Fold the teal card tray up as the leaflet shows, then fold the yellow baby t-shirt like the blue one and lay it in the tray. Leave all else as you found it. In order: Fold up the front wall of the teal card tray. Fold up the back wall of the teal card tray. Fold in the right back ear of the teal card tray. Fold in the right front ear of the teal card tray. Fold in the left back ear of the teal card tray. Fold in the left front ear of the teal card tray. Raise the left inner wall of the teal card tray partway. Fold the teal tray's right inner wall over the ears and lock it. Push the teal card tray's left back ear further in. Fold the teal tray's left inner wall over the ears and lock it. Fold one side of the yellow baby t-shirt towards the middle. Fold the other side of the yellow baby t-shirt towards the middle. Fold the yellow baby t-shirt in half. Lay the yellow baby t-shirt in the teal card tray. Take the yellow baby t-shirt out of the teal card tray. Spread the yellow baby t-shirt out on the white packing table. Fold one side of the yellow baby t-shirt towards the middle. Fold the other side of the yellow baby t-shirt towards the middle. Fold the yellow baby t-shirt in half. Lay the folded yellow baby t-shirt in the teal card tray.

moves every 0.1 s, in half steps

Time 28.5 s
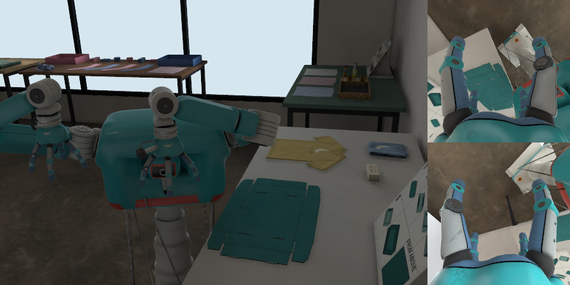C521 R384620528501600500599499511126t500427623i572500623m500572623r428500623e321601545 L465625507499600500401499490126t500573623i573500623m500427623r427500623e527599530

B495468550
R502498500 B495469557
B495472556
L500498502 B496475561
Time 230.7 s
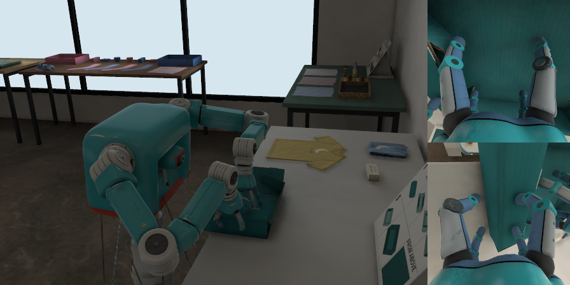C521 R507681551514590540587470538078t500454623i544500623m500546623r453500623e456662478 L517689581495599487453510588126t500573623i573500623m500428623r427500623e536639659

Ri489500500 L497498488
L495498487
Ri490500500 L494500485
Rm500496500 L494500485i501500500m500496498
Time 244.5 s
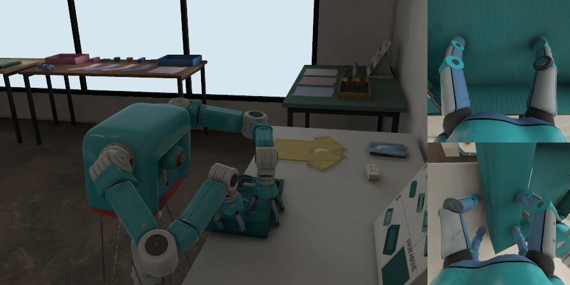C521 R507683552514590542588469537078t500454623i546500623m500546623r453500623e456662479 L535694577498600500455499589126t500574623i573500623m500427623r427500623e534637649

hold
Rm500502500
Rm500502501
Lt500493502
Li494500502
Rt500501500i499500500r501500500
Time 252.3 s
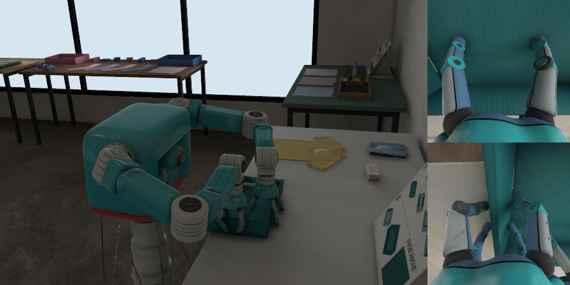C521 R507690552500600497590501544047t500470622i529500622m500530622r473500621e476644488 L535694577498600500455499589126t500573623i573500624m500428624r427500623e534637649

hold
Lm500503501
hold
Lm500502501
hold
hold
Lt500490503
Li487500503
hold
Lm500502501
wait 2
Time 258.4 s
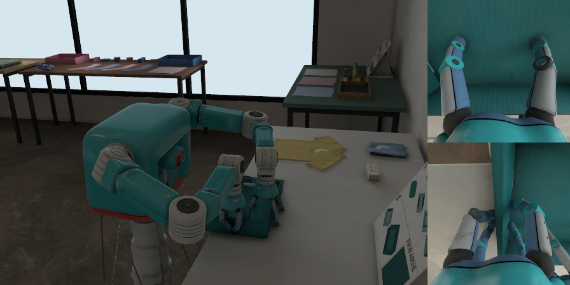C521 R507689551500600498590501544027t500491621i530500625m500532625r490500622e475644487 L535694576498600500455499589126t500573623i573500623m500427623r427500623e534637649

hold
Lr503500501
hold
hold
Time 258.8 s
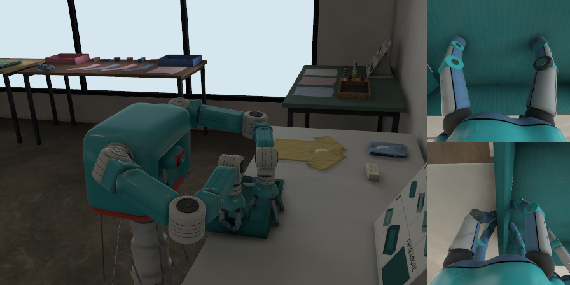C521 R506689550500600498590501544025t500493620i530500625m500532625r492500621e475644486 L535694576498600500455499589126t500573623i573500623m500427623r427500623e534637649

hold
Li490500504
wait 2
Rt500487505i486500498m500487499r489500504 Lm500504501
Rt500481507i490500501m500489501r484500506
Rt500476506r481500506
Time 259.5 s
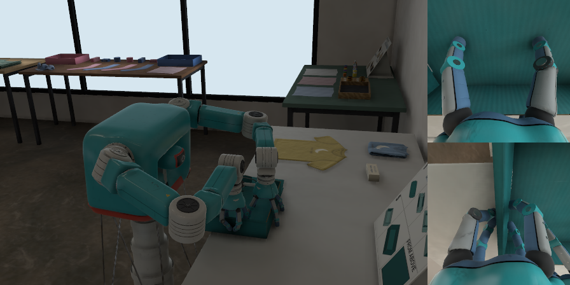C521 R507689550500600497590501544032t500484624i529500626m500530626r486500624e475643487 L535694576498600500455499589126t500573623i573500623m500428623r427500623e534637649

Rt500490502i491499499m499491499r493500502 Li490500503m500503501
Rt500506498i491499499m499491499r505500498
Rt500513497i491498499m498491499r509500497
Rt500511497i491498499m498491499r508500497
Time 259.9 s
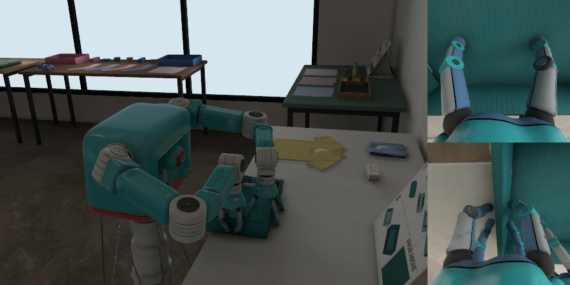C521 R507688550500600497590501544035t500481625i528500628m500529628r482500625e475643487 L535694576498600500454499589126t500573623i573500623m500428623r427500623e533637648

Lr504500502
hold
Lt500495502
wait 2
R499504496
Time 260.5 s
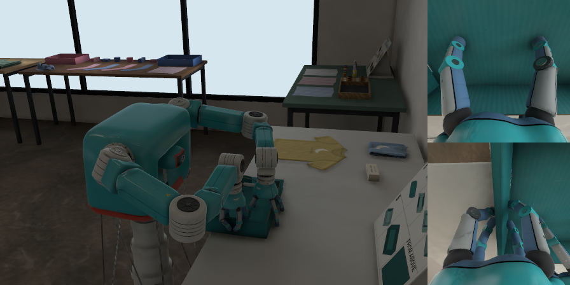C521 R507688550500600497590501544029t500486623i528500628m500529628r486500623e475643487 L535694576498600500454499589126t500573623i573500623m500428623r427500623e533637648

R500506498
R502506500
R502506500 Lm500502502
R500504500t500502500i492500499m500492499
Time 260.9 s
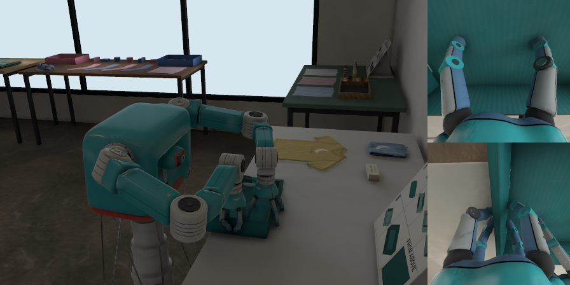C521 R507689551500600497590502544028t500485624i526500628m500526628r486500623e476643488 L535694576498600500454499589126t500573623i573500623m500427623r427500623e533637648

Rt500503499i492500499r502500500
Rt500504499i492499499m499492499r503500501
Rt500505498i491499499m499491499r504500500 Lm500503501
Rt500513498i500500498m500497498r509500500
Rt500516497i481500494m500482495 Lm500503501
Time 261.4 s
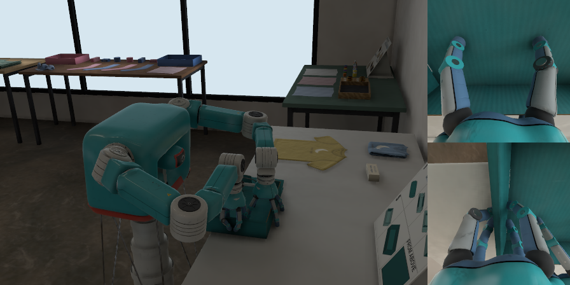C521 R507689551500600497590502544026t500487625i526500628m500527628r487500625e476643488 L535694576498600500455499589126t500573623i573500623m500427623r427500623e534637649

Rt500515498
Rt500521493r512500497
Rt500525487r513500496 Lm500503501
Rt500526481i482500494
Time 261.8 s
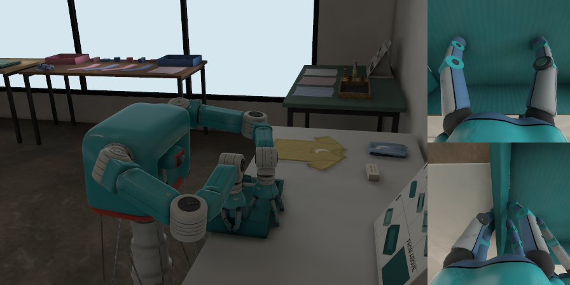C521 R507688551499600496590502544023t500490628i525500629m500526629r489500627e476643488 L535694576498600500454499589126t500573623i573500623m500427623r427500623e534637649

R502508501t500518486r511500495
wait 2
Rt500505497 Lm500503501
Rt500508495
Rt500511493m500483495
Rt500516491m500484495r511500495
Rt500519489 Lr505500501
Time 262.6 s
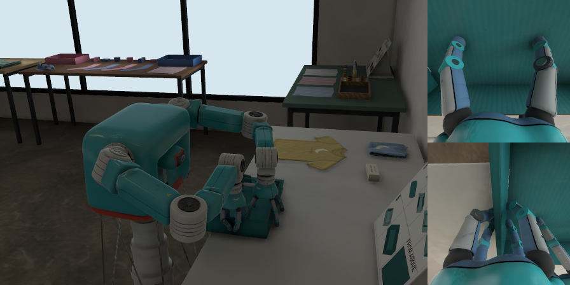C521 R507689551500600497590502544022t500490624i524500629m500525629r489500627e476643487 L535694576498600500455499589126t500573623i573500623m500427623r428500623e534637649

R502504500t500523487
hold
R501502498
R501500496
R501498496 Lr503500502
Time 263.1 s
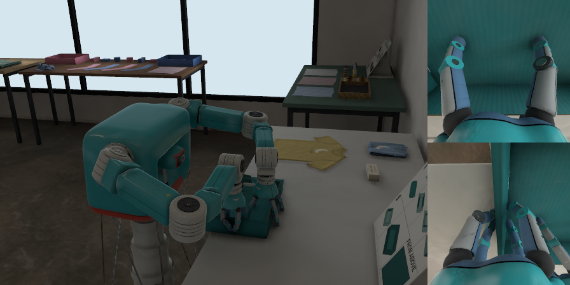C521 R507689550500600497590502544021t500491624i524500629m500525629r490500626e475643487 L535694576498600500454499589126t500573623i573500623m500427623r428500623e533637649

R500498494t500504497
R500496494t500506496
Rt500508495r509500496
Rt500511494
Rt500513493 Li490500504
Rt500516491
Lm500502501r503500501
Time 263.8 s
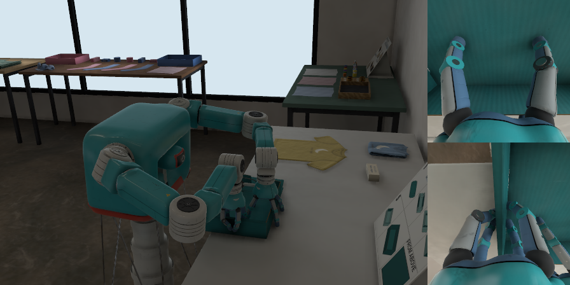C521 R507688550499600497590502544021t500491624i524500629m500525629r491500626e475643487 L535694576498600500454499589126t500573623i573500623m500428623r428500623e533637648

R500496494
Rt500503499
Rt500505498
Rt500507497
Rt500510496
R499496494500500500500t500512494 Li490500503
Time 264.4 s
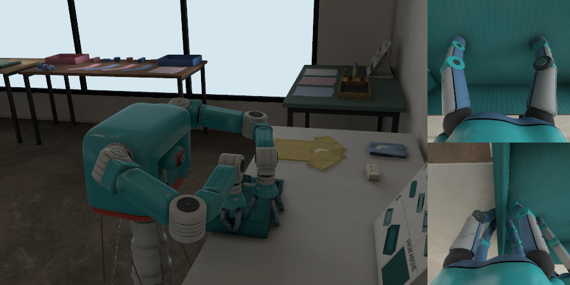C521 R507688550499600497590502544021t500491625i524500629m500525629r491500626e475643487 L535694576498600500454499589126t500573623i573500623m500427623r428500623e533637648

R498496492504500499500t500513493 Lt500494502
R498498492508500498500
R498496490510502498500
R500496490510502498500
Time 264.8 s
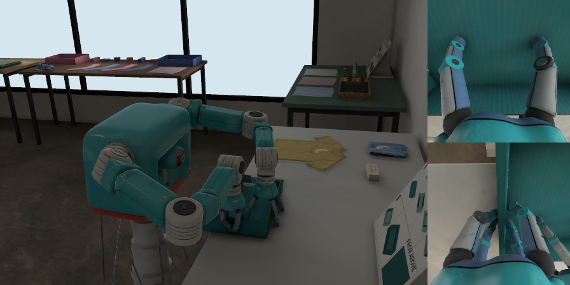C521 R506688550501600502590499544020t500492624i524500629m500525629r492500626e473644484 L535694576498600500454499589126t500573623i573500623m500427623r428500623e533637648

R500496490509500496500
R498496490509500496500 Lr502500501
R498496490510500498500
R500494490508500498500t500500499 Li489500504
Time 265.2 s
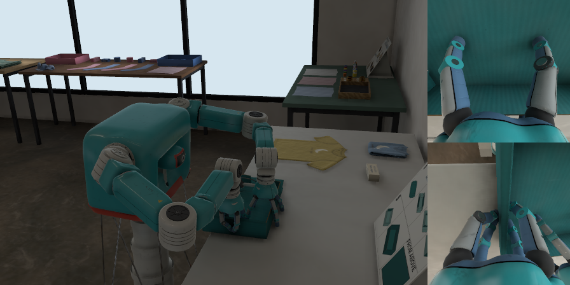C521 R506689549504599510590493544019t500494623i524500629m500526629r492500626e469645481 L535694576498600500454499589126t500573623i573500623m500427623r427500623e533637648

R500494490506500499500t500499499 Lr503500501
hold
Rt500501499
Rt500503499
Rt500505499m500485495
hold
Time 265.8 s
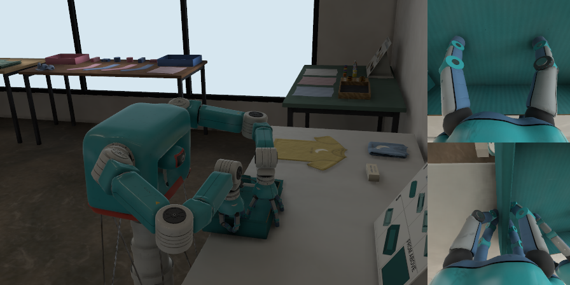C521 R506689549504599514589490544019t500492624i523500629m500525629r493500626e467646480 L535694576498600500454499589126t500573623i573500623m500427623r427500623e533637648

Li488500504
Rt500501499
Rt500502498
R499496494t500507496i475500489m500474489r514500492
R499498496496502501500t500520487i457500473m500456473r532500476
R500498498492500502500t500530476i446500452m500445452r543500455 Lr504500502
R500500502492500502500t500530473i451500452m500451452r543500451
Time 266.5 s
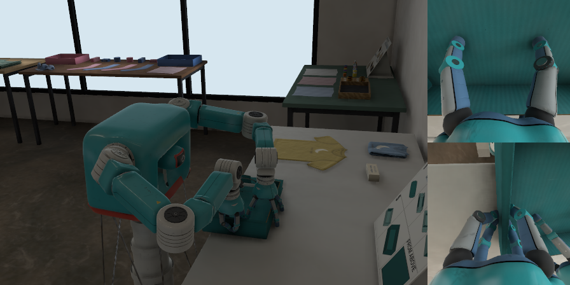C521 R506689549504599511590492544009t500495622i516500626m500517627r494500625e468646481 L535694576498600500454499589126t500573623i573500623m500427623r427500623e533637648

R501502504492500502500i452500452m500451452r544500449 Li487500504
R500504506492500502500t500531471i451500449m500451449r544500447
R500504508493500504500
Rm500451450
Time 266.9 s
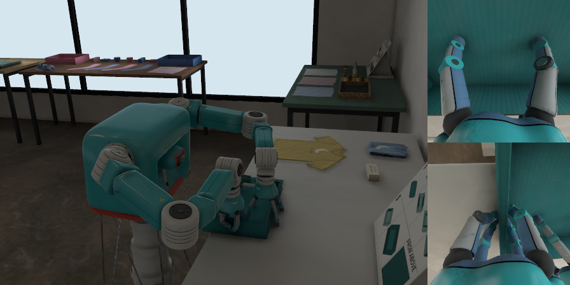C521 R506689549503600505590495544009t500495622i516500626m500517626r494500625e471645483 L535694576498600500454499589126t500573623i573500623m500427623r427500623e533637648

hold
R500506506500500500500
Ri452499451r544500446 Lr504500501
hold
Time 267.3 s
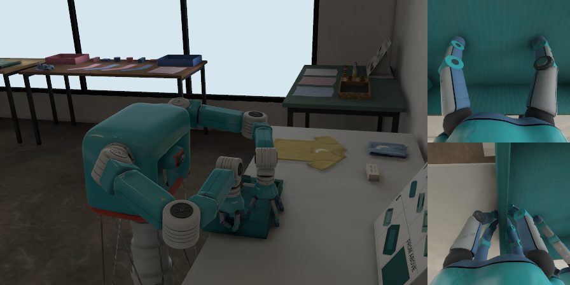C521 R506689549503600505590496544009t500495622i516500626m500516626r494500625e471645483 L535694576498600500454499589126t500573623i573500623m500427623r427500623e533637648

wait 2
Ri452499451m499451451r545499445 Li486500504
Lm500501501
Lt500493503
Rt499531470i452499451m499451451
Rt499531470i452499451m499451451r545499444 Li486500505r504500502
Rt499530473i453499456m498453456r544499449
R500506506499500502500t499527477i457498463m498456463r541499456 Lm500502500
R500506506495500503500t499525480i459498469m498459469r539498462
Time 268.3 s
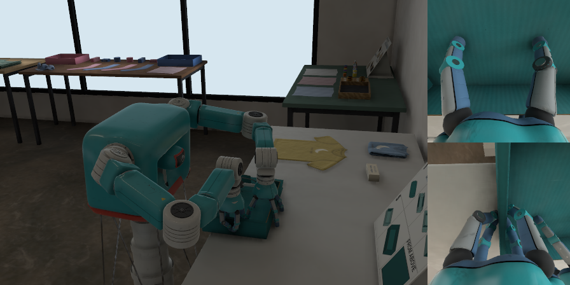C521 R506689549502600504590496544009t500494622i516500626m500517626r494500625e472645484 L535694576498600500454499589126t500573623i573500623m500427623r427500623e533637648

R500506506491500504500t499523482i462498472m497461472r537498465 Lt500494502
R499506504489500505500t499522483i464497475m497463475r536498468
R499508504487500505500t499522484i465497477m497465477r535498469
R499508502487500505500t499521484i466497478m497466478r534498470
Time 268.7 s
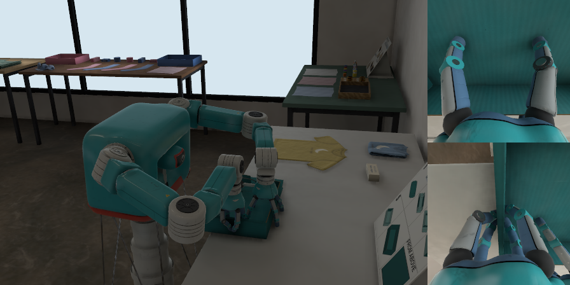C521 R506689550500600496590502544010t500494623i516500626m500517626r494500625e475643486 L535694576498600500454499589126t500573623i573500623m500427623r427500623e533637648

R499508502487500505500t499521485i467497479m497467479r534497471e518488516
R499510502487500505500t499521485i468497480m496467480r534497472e521480517
R498510500489500505500t499521485i468497481m496468481r533497472e516480513
R498510499491500504500t499521485i469496481m496469481r534497472e511486510
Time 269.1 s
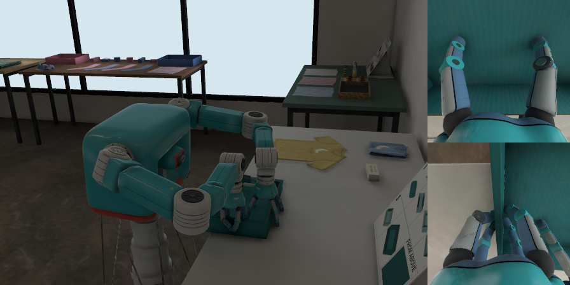C521 R506689550498599489589507544010t500493623i516500626m500517626r494500625e478639489 L535694576498600500454499589126t500573623i573500623m500427623r427500623e533637648

Rt499521485i469496482m496469482r534497472e509494510 Lm500501501
R498510499495502503500t499521485i470496482m496469482r534497472 Li486500504
Rt499521485i470496482m496470482r534497472
Rt499521485i470496483m496470483r534497472 Lm500502501r504500501
Rt499521485i471496483m496470483r534497472
Rt499522484i471496483m496470483r534497471
Rt499522484i471495483m495471483r534496471 Lr503500501
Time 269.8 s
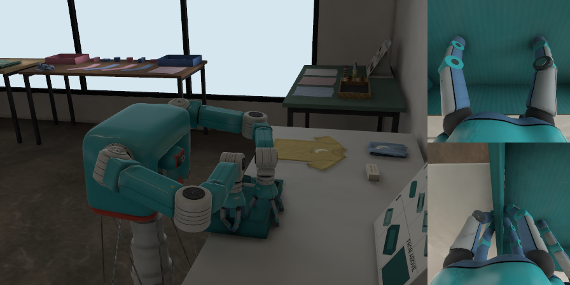C521 R506689550497599488590508544011t500493623i516500626m500517626r493500625e479638490 L535694576498600500454499589126t500573623i573500623m500427623r428500623e533637648

Rt498522485i471495484m495471484r534496471
Rt498520486i474495486m495474486r532496473
R498512499t499518488i478495489m496477489r529496478 Lt500495502i485500505
R498512499495500503500t499516490i480496490m496479490r526497481
R498512499491500504500t499514491i481496491m497480491r524497483
R498514499491502504500t499513492i481497492m497481492r522497485e512490514
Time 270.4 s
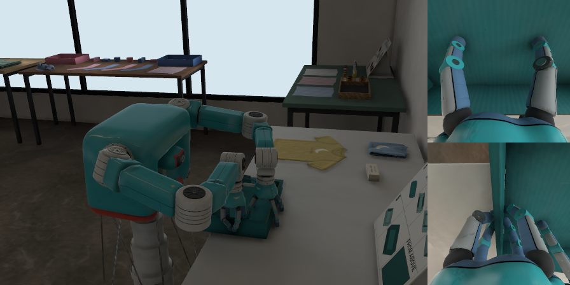C521 R506689550497599486589509544011t500493623i517500626m500518627r493500625e480637491 L535694576498600500454499589126t500573623i573500623m500427623r428500623e533637648

R498514499491502504500t499512493i482497492m497482492r521497486e512484514
R498516499491502504500t499512493i483497492m497482492r521497487e512488514
Rt499512494i483497493m497483493r520497488e509496512
R498516499495500503500t500509495i479500490m500478490r517500491
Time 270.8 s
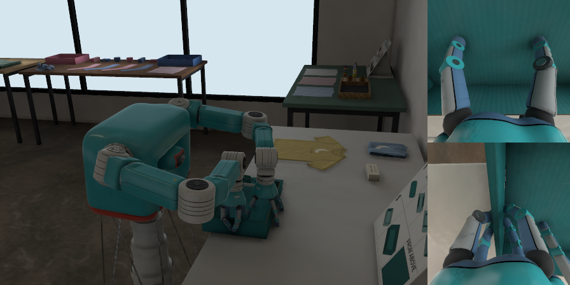C521 R506689550496598482589512543012t500492623i517500626m500518626r493500625e482633492 L535694576498600500454499589126t500573623i573500623m500427623r428500623e533637648

R498516499495500503500m500479490
Lr503500502
R497516497i480500490r517500490
Rt500509495
Ri480500491r516500491 Lt500495501
hold
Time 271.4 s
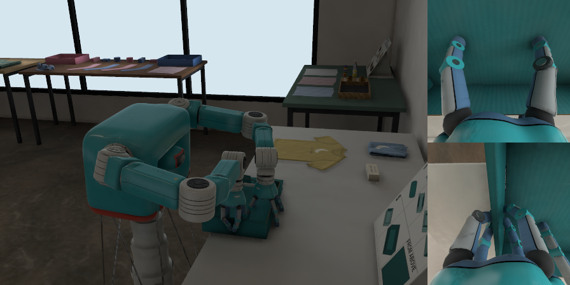C521 R506689550495598481589512543012t500492624i517500626m500517626r493500626e482633493 L535694576498600500454499589126t500573623i573500623m500427623r427500623e533637648

hold
Rt500508496i482500492m500482492r514500492 Lt500495502i485500504
Rt500507497i483500493m500483493r513500493 Lr503500501
Rt500506497i484500494m500484493r512500494
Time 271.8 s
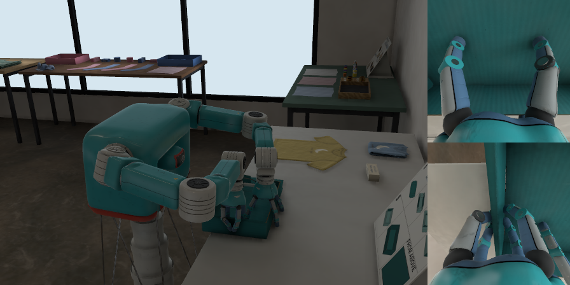C521 R506689550495598481589512543012t500492624i517500626m500518626r492500626e482633493 L535694576498600500454499589126t500573623i573500623m500427623r427500623e533637648

Ri485500494m500485494r511500494
Ri486500494 Lt500494502m500503501
Rt500505498r510500495
Ri487500495m500486495 Lt500494503i485500505
hold
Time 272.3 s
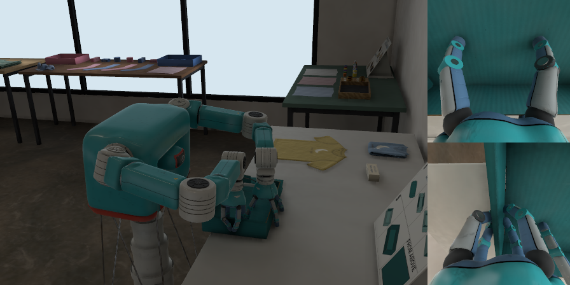C521 R506689550495598481589513543013t500492624i517500626m500518626r492500626e482633493 L535694576498600500454499589126t500573623i573500623m500427623r427500623e533637648

L500522506
R497516497499502502500m500487495 L499514504m500502501
R497516497500502502500r509500496 L501504504r503500501
R497516497502502501500 L500486502
